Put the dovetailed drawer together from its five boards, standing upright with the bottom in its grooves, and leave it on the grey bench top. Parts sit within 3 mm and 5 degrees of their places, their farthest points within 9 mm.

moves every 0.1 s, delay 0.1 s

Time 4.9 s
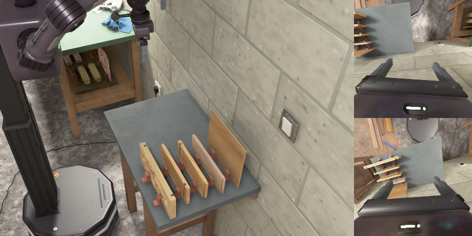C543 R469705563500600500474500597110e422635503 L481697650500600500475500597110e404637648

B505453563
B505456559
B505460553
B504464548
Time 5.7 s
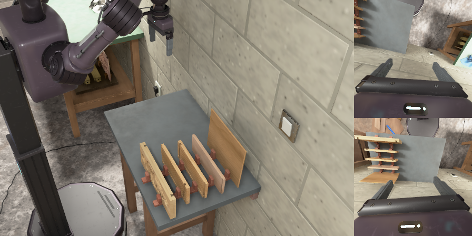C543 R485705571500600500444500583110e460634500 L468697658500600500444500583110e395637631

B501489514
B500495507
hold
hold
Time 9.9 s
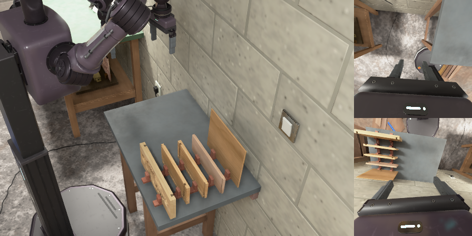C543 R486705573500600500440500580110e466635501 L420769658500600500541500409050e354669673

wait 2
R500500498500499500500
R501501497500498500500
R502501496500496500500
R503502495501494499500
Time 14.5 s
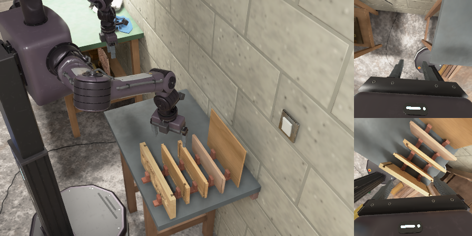C543 R493763503505599510591500459110e443662447 L420769657500600500541500409050e354669673

R487510491497478499500e497514494
R488509493497479500500e499512495
R488508494497480500500e501511498
R489507494497481500500e500511497
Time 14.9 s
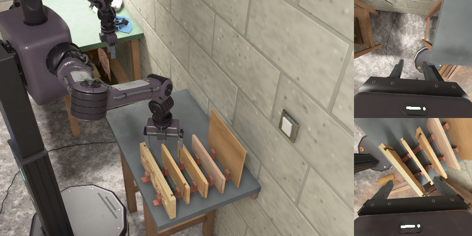C543 R488768499503600506600497492110e441667444 L420769657500600500541500409050e355669673

R490506495497483500500e501511497
R491505497498484501500e502509498
R491505497498486501500e501507498
R492504498499488500500e500509498
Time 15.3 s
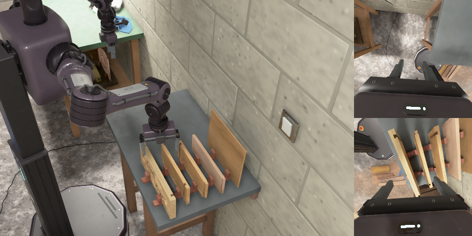C543 R484771497501600502598498520110e441671443 L420769657500600500541500409050e355669673

R493503498499489500500e500508498
R494503498499491501500e503505500
R495503499499493501500e503504500
R497501499499495500500e502503500
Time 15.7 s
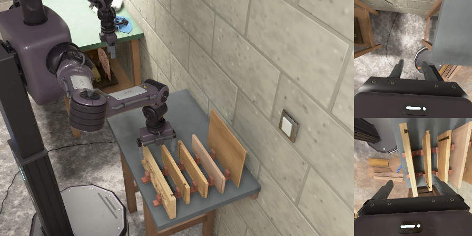C543 R481773496500600501593500536110e440673442 L420769657500600500541500409050e355669673

R497500499499497500500
hold
hold
hold
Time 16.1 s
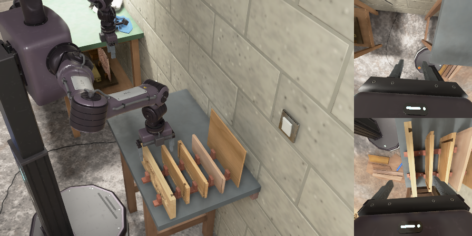C543 R480774495500600500591500541110e440674442 L420769657500600500541500409050e354669673

hold
hold
R498499500
hold
R498499500
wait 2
R498503500500500500460
R498508500500500500460
R499516500501499500460
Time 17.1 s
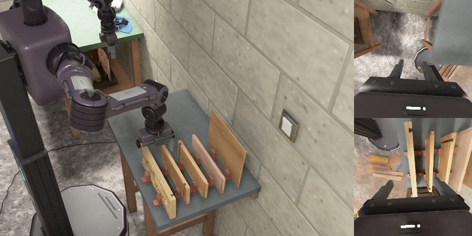C543 R480774496500600500591500541110e440674442 L420769657500600500541500409050e354669673

R499524500501499499460
R499531500500500499462
R498535499
R499534500
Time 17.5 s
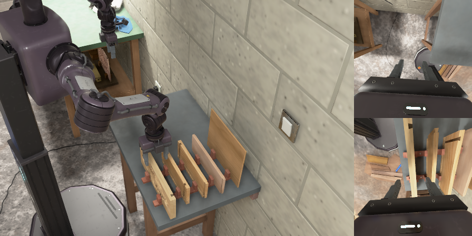C543 R480785495500600500591500541060e445676443 L420769657500600500541500409050e354669673

R499530500
R498525500
R498521500
R499516500
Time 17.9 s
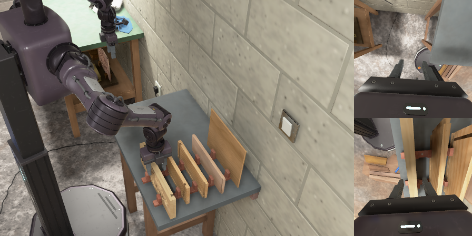C543 R480799495500600500591500541050e452681446 L420769657500600500541500409050e354669673

R499513500
R499509500
R499505500
hold
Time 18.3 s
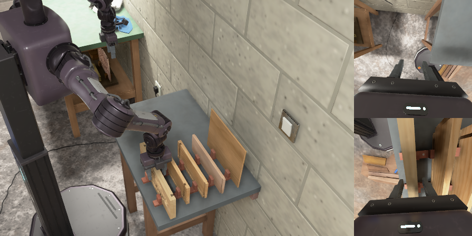C543 R480805495500600500591500541050e455683447 L420769657500600500541500409050e354669673

hold
hold
R499499501500500500460
R499499501500500500460
R499499500500500500460
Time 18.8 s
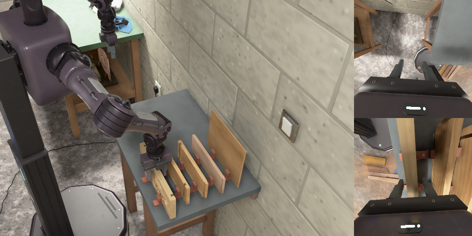C543 R480805496500600500591500541050e455684448 L420769657500600500541500409050e354669673

hold
R499499500500500499464
R499500500
hold
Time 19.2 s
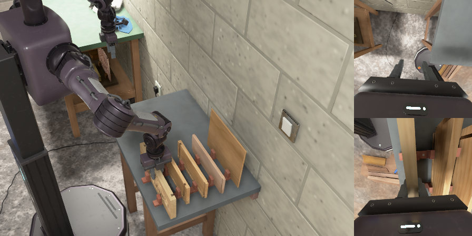C543 R480805496500600500591500541022e455684447 L420769657500600500541500409050e354669673

R499499500500500500500
hold
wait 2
R499497500
R499493500
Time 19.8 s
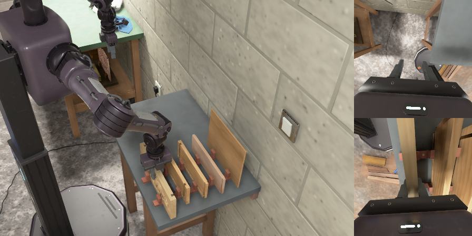C543 R480805495500600500591500541022e455684447 L420769657500600500541500409050e354669673

R499485500
R498479501
R497476505500502500500e491495495
R496474511500504500500e493500496
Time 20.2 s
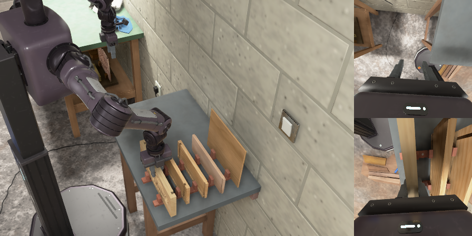C543 R480801495500600500591500541022e453681446 L420769657500600500541500409050e354669673

R496477520500508500500
R494484530500512500500
R492492540500515500500
R491497547501518500500
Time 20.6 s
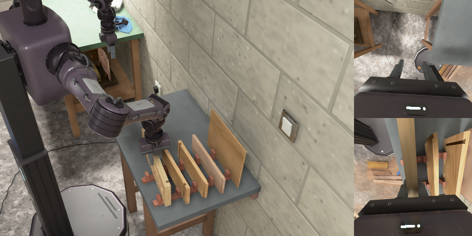C543 R478792504500600500596500530022e453683446 L420769657500600500541500409050e354669673

R490500551501520500500
R489501553500520500500
R489501553500520500500
R489501553501521500500
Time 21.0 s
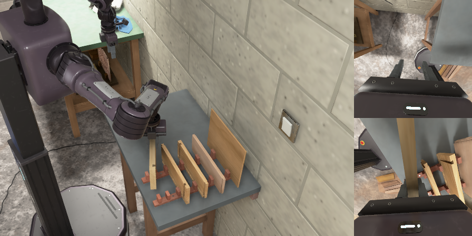C543 R475792526500600500600500501022e468696458 L420769657500600500541500409050e355669673

R489501554501522500500e530525550
R489501553501521500500e529513556
R490501553501521499500e526505560
R490501552500521500500e522498562
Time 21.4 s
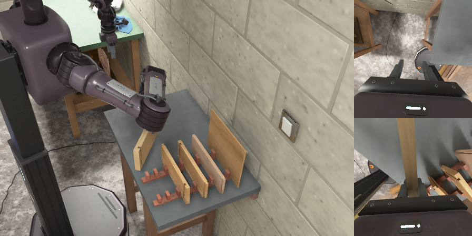C543 R471794549500600501595500468022e481706479 L420769657500600500541500409050e354669673

R489501551500521500500e517493563
R489500552501521500500e511488565
R489500552501521500500e506484563
R490500552501521500500e500483562
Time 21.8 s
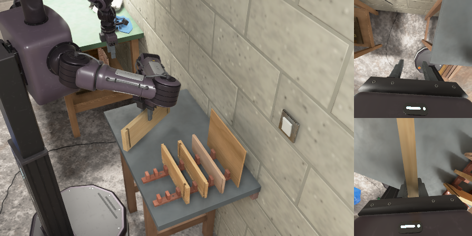C543 R466795573500600500580500439022e489704506 L420769658500600500541500409050e354669673

R491501551501520500500e494490557
R491502548501520500500e489500551
R491505542501517500500
R493508533500514500500
